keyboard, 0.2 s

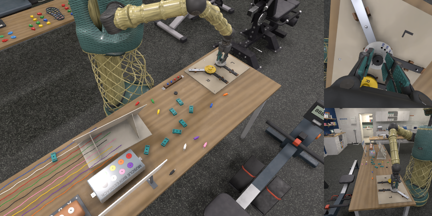R 478 1167 1394, 0 100 0, 71 0 -70, 33. Base. Camera 1232, 0 79 61, 100 0 0

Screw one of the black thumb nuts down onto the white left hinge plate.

> r1 q23
